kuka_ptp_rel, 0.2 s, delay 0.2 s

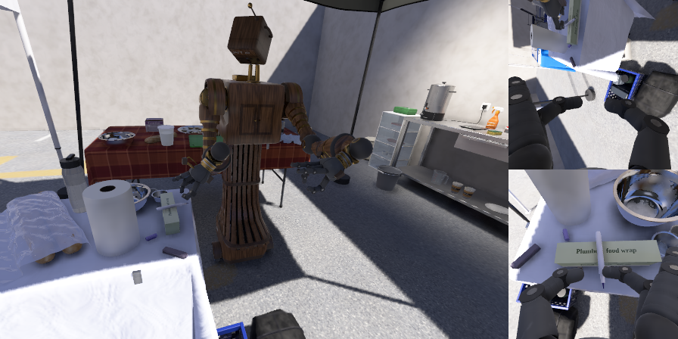R joints 12 4 117 -43 -112 147, 488 -413 109, 12 -69 -72, -99 -17 0, 24, tips 0 -22 129, 23 102 130, 0 20 130, -23 102 129. L joints 57 -4 53 53 -107 -64, 691 14 209, -12 -78 -62, -14 63 -76, 29, tips 0 25 129, 23 -99 132, 0 -22 130, -23 -102 129. Torso joints 660. Camera 1336 -409 581, -87 30 -39, 30 95 6

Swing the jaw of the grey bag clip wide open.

R: GRIP(90.3)
R: SET_thumb({thumb_x 0.0, thumb_y -30.5, thumb_z 11.3})
R: SET_middle({middle_x 0.0, middle_y 31.9, middle_z 11.1})
L: GRIP(29.4)
